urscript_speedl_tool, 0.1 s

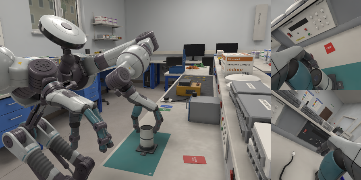R -134 264 507, 21 95 -24, 77 -31 -56, 119, tips 21 -14 152, 30 130 154, 6 130 154. L 41 363 821, 0 100 1, -100 0 -4, 50, tips 21 -21 153, 34 -92 154, 9 -92 154. Base. Camera 458, -1 22 97, 100 2 0

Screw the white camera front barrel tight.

speedl(in_tool([0.000, 0.000, 0.000, 0.00, 0.00, 0.00]), a=5) # right
rq_move(0) # right
set_thumb([0.000, 0.000, 0.000]) # right
set_index([0.000, 0.000, 0.000]) # right
set_middle([0.000, 0.000, 0.000]) # right
speedl(in_tool([-0.004, -0.009, 0.009, -0.02, -0.02, 2.01]), a=5) # left
rq_move(180) # left
set_thumb([0.000, 0.000, 0.000]) # left
set_index([0.002, -0.006, 0.010]) # left
set_middle([0.000, 0.000, 0.000]) # left
set_base([0.000, 0.000, 0.00])
